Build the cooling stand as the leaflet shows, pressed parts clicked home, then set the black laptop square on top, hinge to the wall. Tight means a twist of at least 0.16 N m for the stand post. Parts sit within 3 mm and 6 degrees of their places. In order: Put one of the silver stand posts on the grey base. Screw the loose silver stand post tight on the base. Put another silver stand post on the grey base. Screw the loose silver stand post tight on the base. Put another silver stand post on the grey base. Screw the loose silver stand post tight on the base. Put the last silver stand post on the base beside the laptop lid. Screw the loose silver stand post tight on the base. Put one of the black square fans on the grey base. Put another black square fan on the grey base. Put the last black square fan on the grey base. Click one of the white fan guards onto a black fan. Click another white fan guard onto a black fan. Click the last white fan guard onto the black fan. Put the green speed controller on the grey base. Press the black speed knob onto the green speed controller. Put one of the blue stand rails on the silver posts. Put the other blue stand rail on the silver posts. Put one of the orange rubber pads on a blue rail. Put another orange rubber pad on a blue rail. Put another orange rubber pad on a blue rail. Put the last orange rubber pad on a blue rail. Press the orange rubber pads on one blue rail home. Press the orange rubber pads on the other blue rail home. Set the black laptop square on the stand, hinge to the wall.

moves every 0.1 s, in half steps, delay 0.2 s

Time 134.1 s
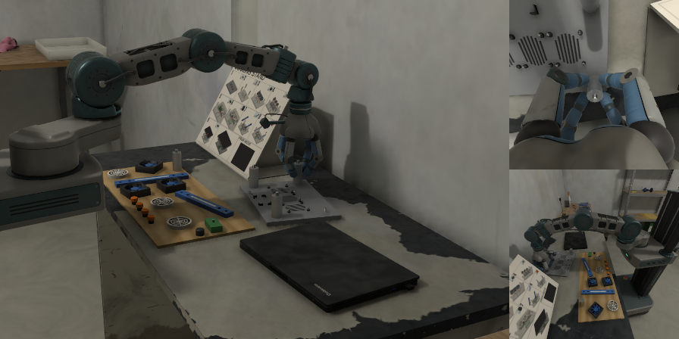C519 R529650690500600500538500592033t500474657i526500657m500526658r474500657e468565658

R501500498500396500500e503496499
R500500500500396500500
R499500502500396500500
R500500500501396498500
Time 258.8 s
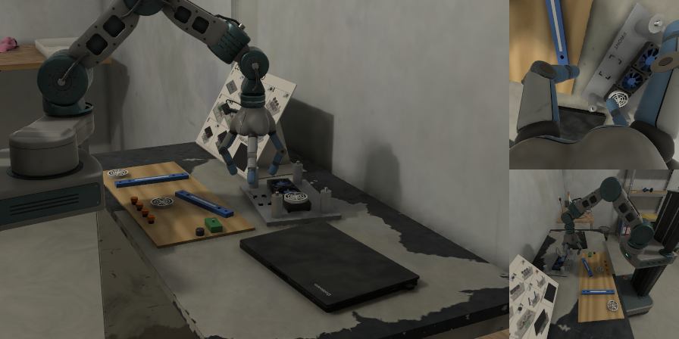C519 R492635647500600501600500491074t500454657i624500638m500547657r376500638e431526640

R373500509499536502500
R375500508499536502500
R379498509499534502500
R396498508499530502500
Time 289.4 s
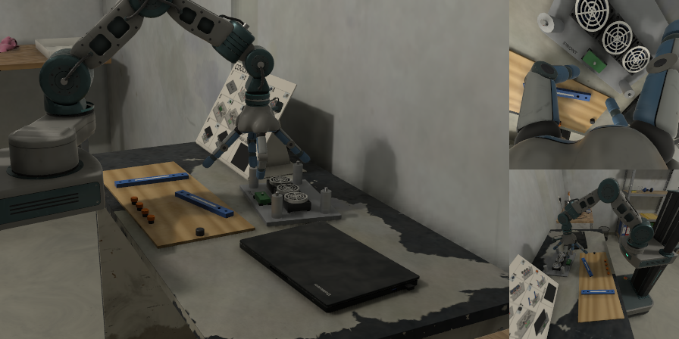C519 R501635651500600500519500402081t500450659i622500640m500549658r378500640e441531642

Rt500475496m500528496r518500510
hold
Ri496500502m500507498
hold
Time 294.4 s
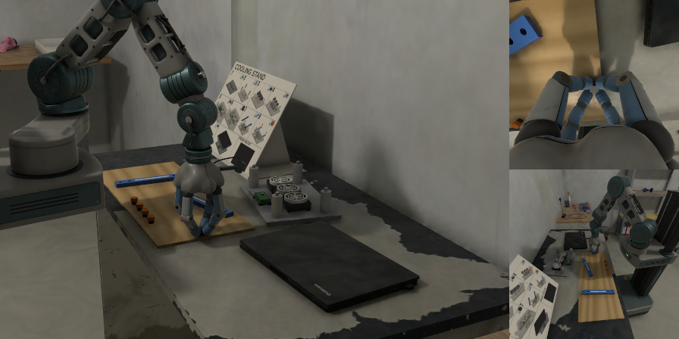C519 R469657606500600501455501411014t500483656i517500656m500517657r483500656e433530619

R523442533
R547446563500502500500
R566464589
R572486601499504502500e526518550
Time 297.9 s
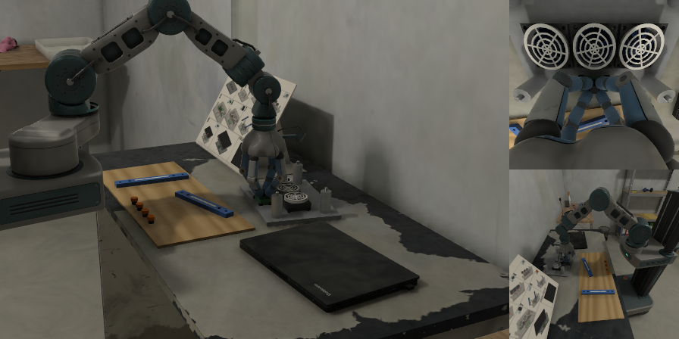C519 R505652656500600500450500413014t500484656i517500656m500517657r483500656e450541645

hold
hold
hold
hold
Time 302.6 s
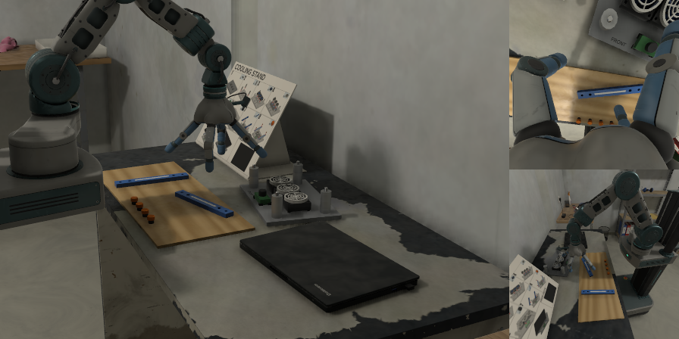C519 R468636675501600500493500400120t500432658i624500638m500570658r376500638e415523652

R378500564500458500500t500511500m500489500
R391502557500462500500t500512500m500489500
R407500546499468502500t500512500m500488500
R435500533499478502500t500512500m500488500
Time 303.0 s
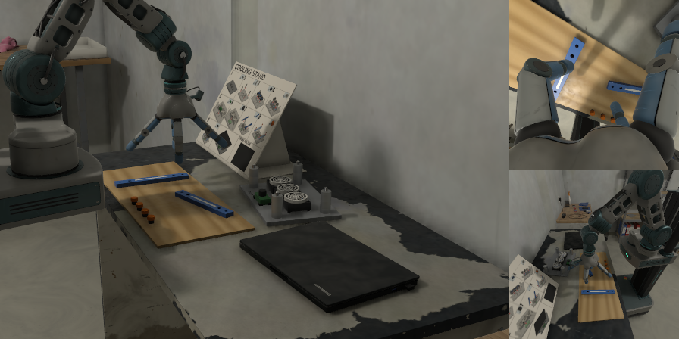C519 R442636688501600500524500403093t500446658i624500638m500558658r376500638e399521655

R460500521499486502500t500513500m500488500
R477500512502492501500t500513500m500487500
Rt500508500m500487500
Rt500506500m500489500
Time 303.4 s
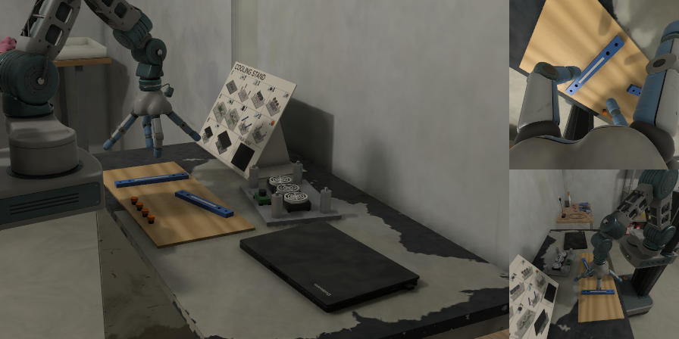C519 R429636695501600499538499408064t500461658i624500638m500544658r376500638e394520657

hold
Rt500503499m500496499
Rt500501500
hold
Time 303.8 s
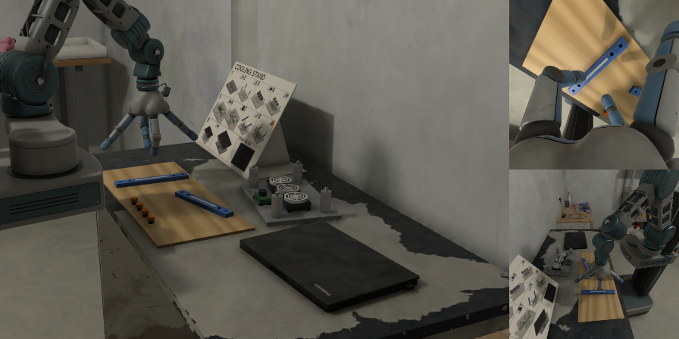C519 R429636695500600500538500408043t500469658i624500638m500532658r376500638e394520657

hold
R500514500
R500530500
R500554500
R500570500499500502500
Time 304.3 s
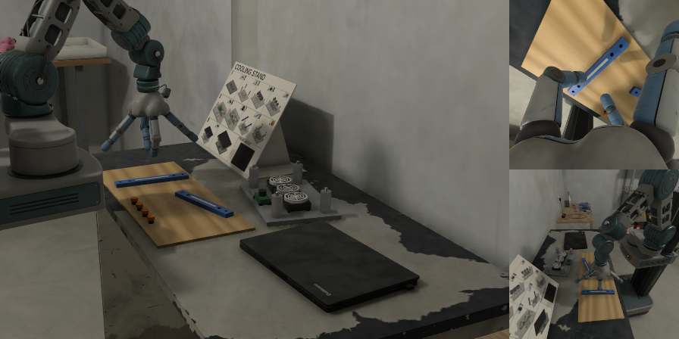C519 R429639695500600500538500408042t500470658i624500638m500530657r376500638e395521658

R500574500
R500564500
R498546499
R500528500
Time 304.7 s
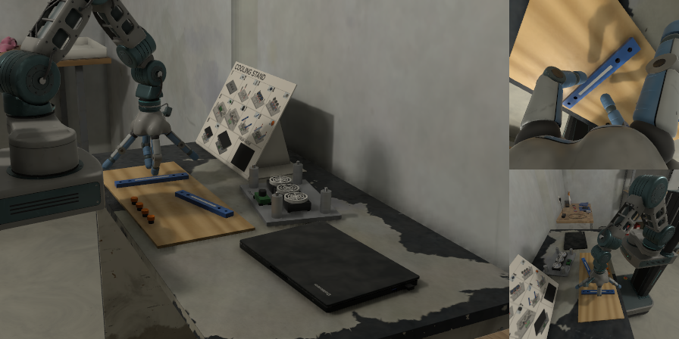C519 R429653695499600499538500408042t500470658i624500638m500530657r376500638e402529665

R500512500
hold
hold
hold
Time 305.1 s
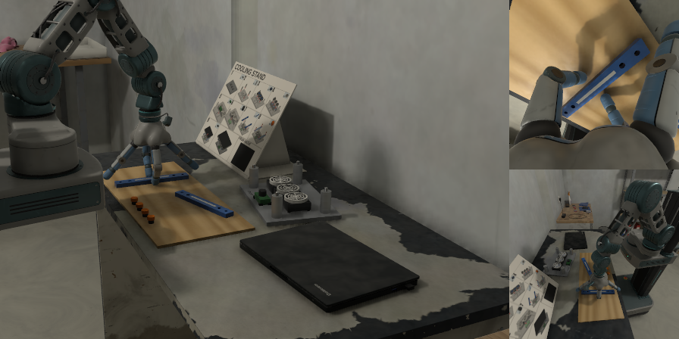C519 R429657695499600500538500408042t500470658i624500638m500530657r376500638e403531667

hold
Rt500510500m500492501
hold
Rm500491500
hold
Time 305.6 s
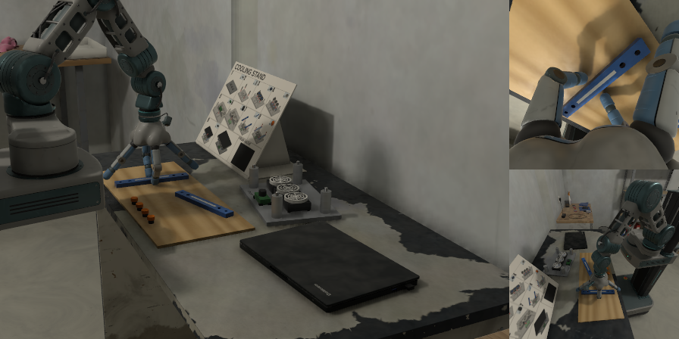C519 R429657695500600500538500408030t500477658i624500638m500526658r376500638e403531666

hold
Rt500502499m500496499
Rt500503499m500494499
Rt500504498m500493498
Rt500504498m500492498
Rt500505498m500492497
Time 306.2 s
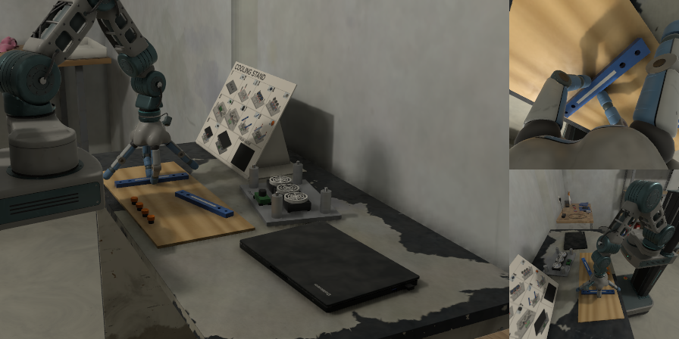C519 R429657695500600500538500408022t500479658i624500638m500521658r376500638e403531666

Rt500505498
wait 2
R500478500
R504450499e475476473
R520418498
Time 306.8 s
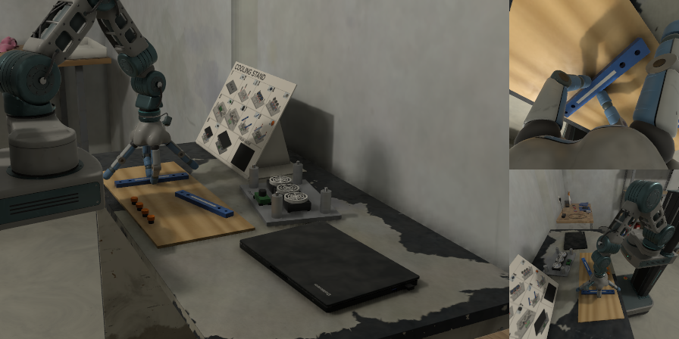C519 R429656695499600500538500408022t500479658i624500638m500520658r376500638e403530666

R539402496
R580424492498504499500
R615458489498506499500
R635484487499506502500
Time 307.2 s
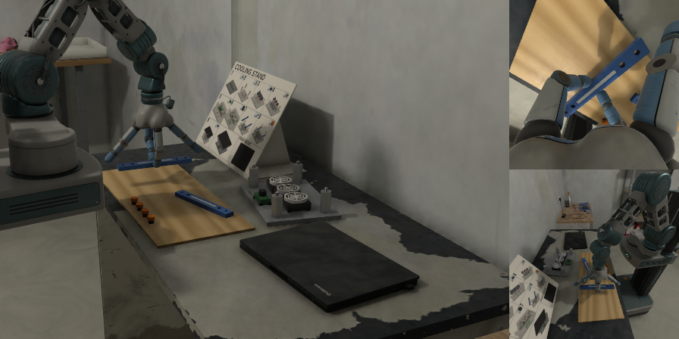C519 R434640695500600500538500408022t500480658i624500638m500520658r376500638e400523658

R637494486500506500500
R635496485500506500500
R635496487500506500500
R637498485500506500500
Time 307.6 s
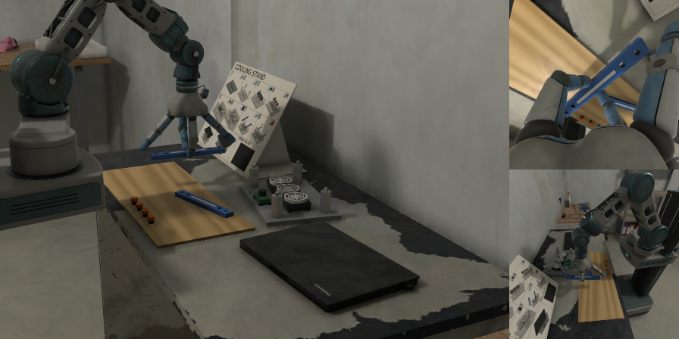C519 R461636692500600499534500406022t500480658i624500638m500520658r376500638e418527659

R637498485501506498500
R633498486501506498500
R624498486501506498500e583550495
R607498488503506499500
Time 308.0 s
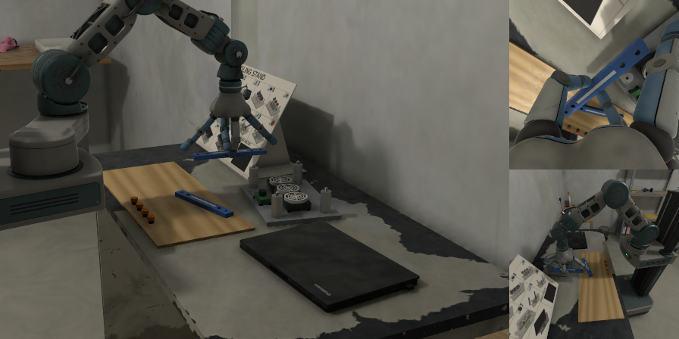C519 R490635689499600499530499405022t500480658i624500638m500520658r376500638e438535659

R587498492
R559498494501502498500
R537498495501502498500
R515498499
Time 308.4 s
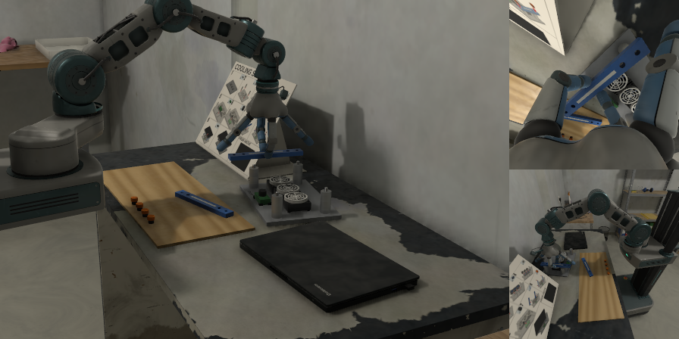C519 R511635687499600499527500404022t500480658i624500638m500520658r376500638e452544658

hold
R500500500
hold
hold
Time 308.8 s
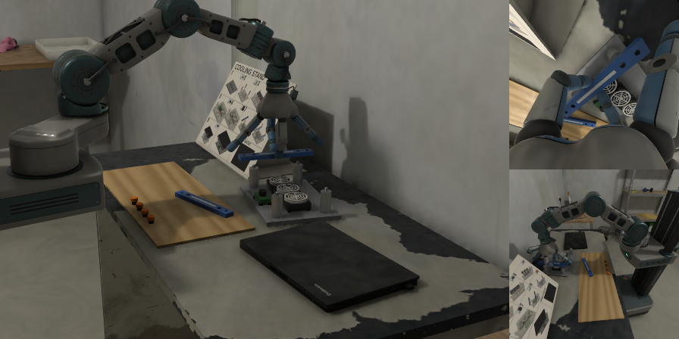C519 R514635686500600500526500404022t500480658i624500638m500520658r376500638e453544658

hold
hold
R500502500
R501506498
R501510498
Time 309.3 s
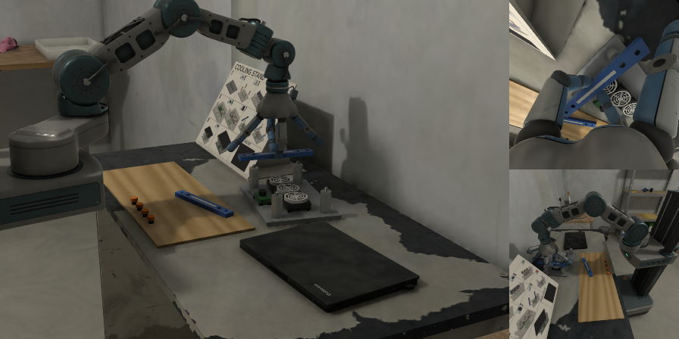C519 R514635686500600500526500404022t500480658i624500638m500520658r376500638e453544658

R501512498500502500500
R501512498
R500512500
R500510500
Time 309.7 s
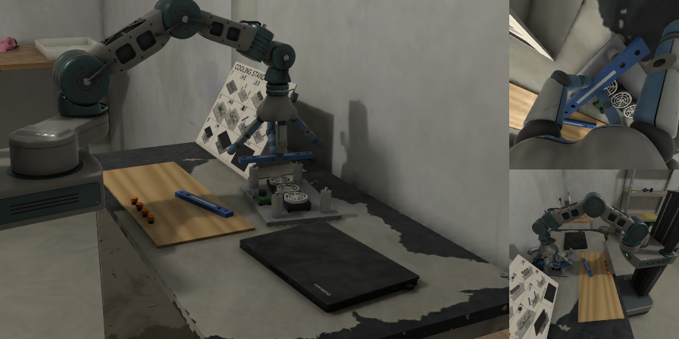C519 R514638686500600500526500403022t500480658i624500638m500520658r376500638e454545658

R500510500
R500512500
R500512500
R500512500
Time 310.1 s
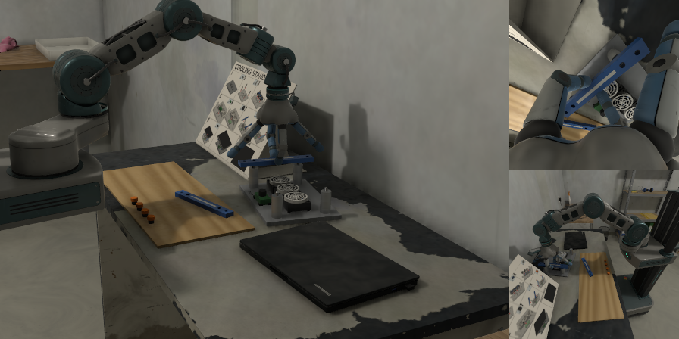C519 R514640686500600500526500403022t500480658i624500638m500520658r376500638e454546658

R500510500
R500508500
hold
R500500500
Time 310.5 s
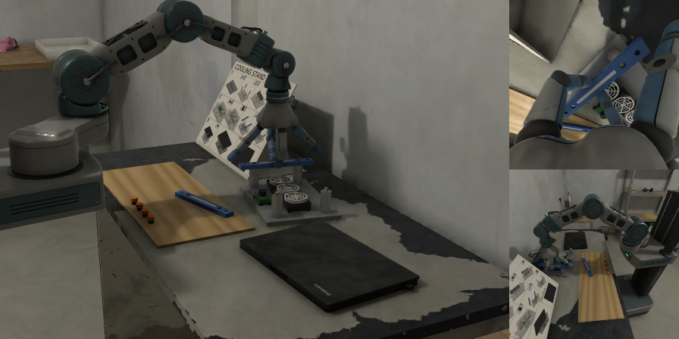C519 R514642686500600500526500403021t500480657i624500638m500520658r376500638e455547658

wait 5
Rt500501500m500500499
Rt500501500m500500499
Rt500499500m500501500
R501498498t500497500m500502500
R499480497t500495499m500504500
R494460494500492500500t500489500m500510500
R468456477500458500500t500493500m500508500
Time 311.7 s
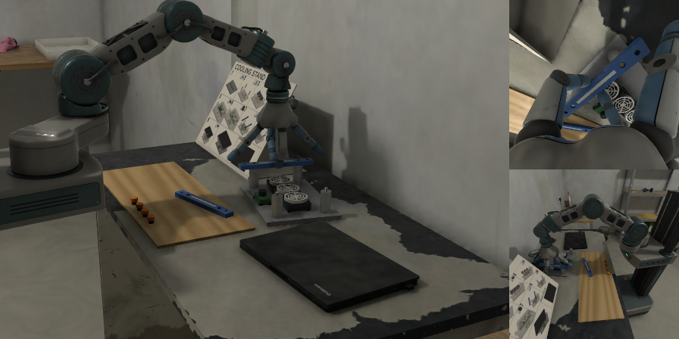C519 R514640686500600500525500403028t500476658i624500638m500523658r376500638e454546658

R441468456500424500500
R424484444500406500500
R422496441500402500500
R422504441499400502500
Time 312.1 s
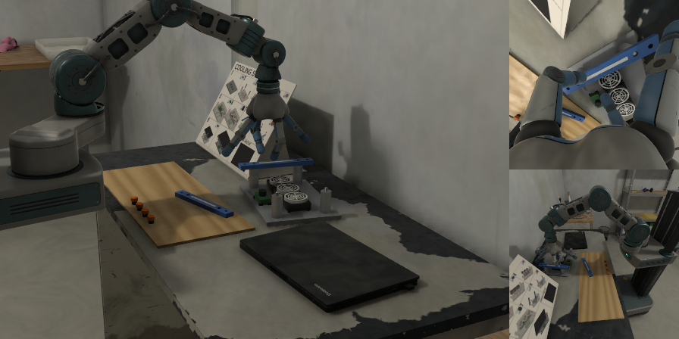C519 R504634678501600500565500424042t500469658i624500638m500531658r376500638e445535654

R420504443497400501500
R420504443497400501500e442466477
R422504441497402501500
R424504442499404502500
